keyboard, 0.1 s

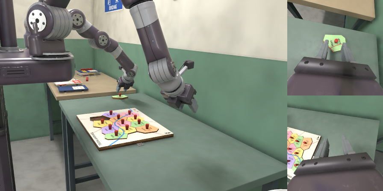R 158 239 800, 47 64 61, 79 0 -61, 42. L -139 363 1563, -33 69 64, 89 0 46, 42. Base. Camera 431, 1 25 97, 100 -2 0

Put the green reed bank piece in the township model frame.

L> w2
